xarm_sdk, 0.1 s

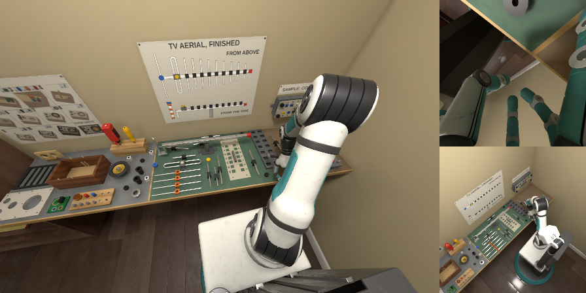R 288 -242 62, -54 4 -84, -32 -93 16, 26, tips 0 -21 147, 114 -37 128, 12 17 147, -12 17 146, -112 -37 129. Base. Camera 16 168 758, 63 -15 -77, -23 -97 0
arm.set_servo_cartesian([287.8, -242.3, 62.4, 169.2, 30.8, -24.4])
arm.set_gripper_position(138)
arm.move_thumb(0.0, -20.9, 146.8)
arm.move_index(113.5, -37.1, 128.2)
arm.move_middle(12.3, 16.9, 146.8)
arm.move_ring(-12.4, 16.7, 146.5)
arm.move_little(-112.4, -36.7, 129.4)
base.move(0.0, 0.0, 0.0)

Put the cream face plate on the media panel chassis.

arm.set_servo_cartesian([288.1, -242.4, 62.5, 169.4, 30.4, -24.3])
arm.set_gripper_position(140)
arm.move_thumb(0.0, -21.7, 146.8)
arm.move_index(118.4, -38.8, 123.4)
arm.move_middle(13.0, 17.6, 147.2)
arm.move_ring(-12.3, 16.8, 146.8)
arm.move_little(-112.8, -36.9, 129.4)
base.move(0.0, 0.1, 0.0)
